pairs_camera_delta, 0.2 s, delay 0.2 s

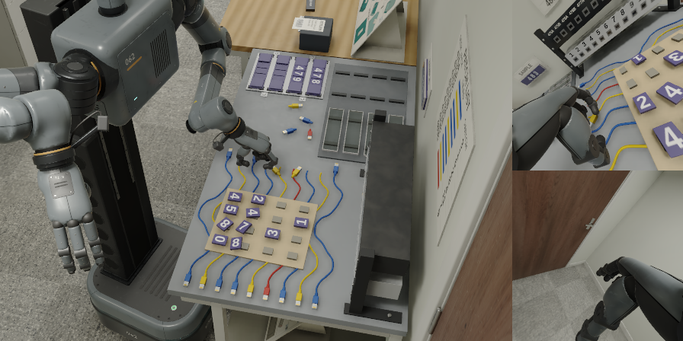R -290 110 1016, 0 68 73, 31 69 -65, 96, tips 17 -13 122, 29 106 123, 6 107 125, -18 107 121. L 2 -13 1714, 0 68 74, -100 -1 1, 23, tips 17 -19 108, 26 -73 109, 6 -44 75, -13 -40 67. Base. Camera 1296, -1 -68 -73

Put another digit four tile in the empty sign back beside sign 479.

R: position x=+0 y=+0 z=+0 | L: position x=-49 y=+55 z=-40 rotation rx=-0.5 ry=+0.3 rz=-0.3 grip=+1 thumb thumb_x=+0 thumb_y=-1 thumb_z=+0 index index_x=+0 index_y=+0 index_z=+0 middle middle_x=+0 middle_y=+0 middle_z=+0 ring ring_x=+0 ring_y=+0 ring_z=-1 | base forward=+0 left=+0 turn_left=+0.0
